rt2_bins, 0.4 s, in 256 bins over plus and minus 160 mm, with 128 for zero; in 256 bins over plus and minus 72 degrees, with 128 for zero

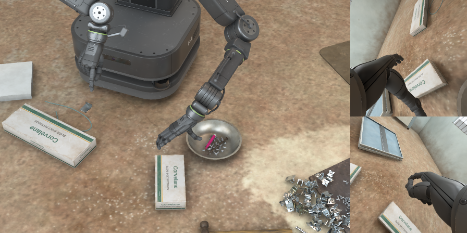R 501 88 365, 0 0 -100, 100 0 0, 0, tips 27 66 80, 25 93 102, 5 34 54, -8 32 49, -18 32 46. L 472 358 133, 23 13 -96, -54 84 -2, 81, tips 13 31 89, 17 -110 89, 3 -111 91, -11 -111 88, -26 -105 69. Camera 1614 775 1482, -66 -25 -71, -36 93 1

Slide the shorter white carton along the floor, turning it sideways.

0 128 128 128 128 128 128 255 128 128 128 128 128 128 128 128 128 128 128 128 128 128 128 147 121 95 130 126 118 0 128 128 128 128 128 128 128 128 128 128 128 128 128 128 128
